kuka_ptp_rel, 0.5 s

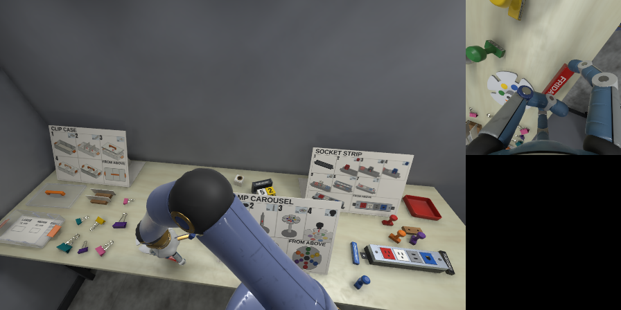R joints -61 42 8 108 -28 29 -79, 271 414 67, 16 1 -99, -97 17 -15, 75, tips 0 29 101, 48 25 148, -48 25 148. Torso joints 591. Base. Camera 22 160 821, 72 8 -69, 11 -99 0

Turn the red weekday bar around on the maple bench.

PTP_REL {A1 -1.49, A2 4.06, A3 -0.87, A4 -1.65, A5 -4.80, A6 -2.02, A7 -3.07}
GRIP(60.1)
SET_torso({t1 0.9})
